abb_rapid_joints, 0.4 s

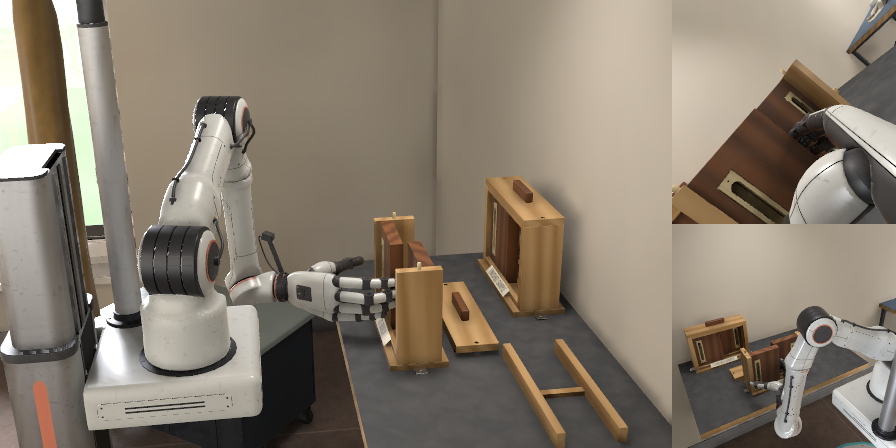R joints -75 56 116 -123 114 -139, 449 350 116, 96 29 1, 29 -95 7, 136, tips 21 -24 171, 30 161 169, 6 161 171, -18 160 167, -40 153 142. Torso joints 517. Base. Camera 198 -1357 880, 9 93 -35, 99 -11 -3
MoveAbsJ [-75.3,56.4,115.6,-123.0,114.3,-138.6], vmax, fine, tool0;
g_MoveTo 136.3;
Set_thumb [21.4,-23.6,171.5];
Set_index [29.8,161.3,169.4];
Set_middle [5.6,161.0,171.1];
Set_ring [-17.8,159.8,167.0];
Set_little [-39.8,153.0,141.8];
Set_torso [516.5];
Set_base [0.0,0.0,0.0];

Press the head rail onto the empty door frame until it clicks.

MoveAbsJ [-81.2,49.7,122.8,-117.3,114.4,-136.5], vmax, fine, tool0;
Set_thumb [21.5,-6.2,176.7];
Set_index [29.7,160.2,170.1];
Set_middle [5.6,161.0,171.0];
Set_ring [-18.0,159.4,167.0];
Set_little [-39.8,140.7,149.7];
Set_base [0.0,0.1,0.0];
